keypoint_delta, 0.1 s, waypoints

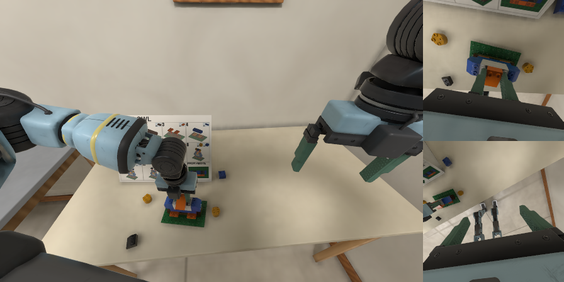R 223 208 164, 0 100 0, 98 0 -19, 110. L -101 459 239, 0 100 1, 100 1 -9, 30. Base. Camera 568, 0 65 76, 100 0 0

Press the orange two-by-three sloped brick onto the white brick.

R500501500500500501500500501 L499500500522499498482501502 B499500501
